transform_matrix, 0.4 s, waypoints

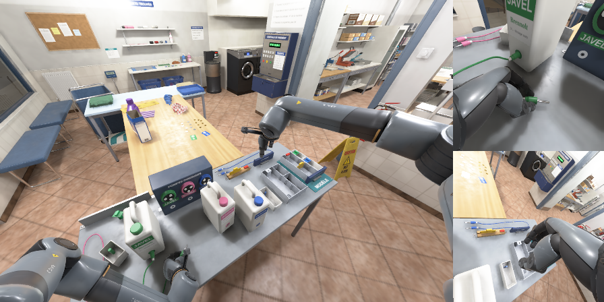R 656 -130 1267, 0 -1 -100, 97 -23 0, 34, tips 17 22 124, 26 72 124, 6 72 124, -13 40 67. L 353 214 899, 63 -15 -76, 3 -98 22, 1, tips 15 -34 123, 25 -59 124, 6 -44 69, -13 -41 61. Base. Camera 136 4 1688, 77 3 -63, 4 -100 0
right matrix: 0.233 0.972 -0.005 0.656 0.972 -0.233 -0.007 -0.130 -0.008 -0.003 -1.000 1.267; gripper: 0.034; thumb: 0.017 0.022 0.124; index: 0.026 0.072 0.124; middle: 0.006 0.072 0.124; ring: -0.013 0.040 0.067
left matrix: 0.777 0.029 0.629 0.353 0.159 -0.975 -0.152 0.214 0.609 0.218 -0.763 0.899; gripper: 0.001; thumb: 0.015 -0.034 0.123; index: 0.025 -0.059 0.124; middle: 0.006 -0.044 0.069; ring: -0.013 -0.041 0.061
base: 0.000 0.000 0.000

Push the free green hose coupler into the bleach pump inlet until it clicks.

right matrix: 0.233 0.972 -0.004 0.656 0.972 -0.233 -0.007 -0.130 -0.008 -0.002 -1.000 1.268; thumb: 0.017 0.021 0.123; index: 0.026 0.073 0.124; ring: -0.013 0.040 0.066
left matrix: 0.777 0.029 0.629 0.352 0.159 -0.975 -0.152 0.214 0.609 0.218 -0.762 0.925; gripper: 0.000; thumb: 0.017 -0.038 0.122; index: 0.025 -0.055 0.123; middle: 0.006 -0.044 0.066; ring: -0.013 -0.042 0.058
base: 0.000 0.000 0.001
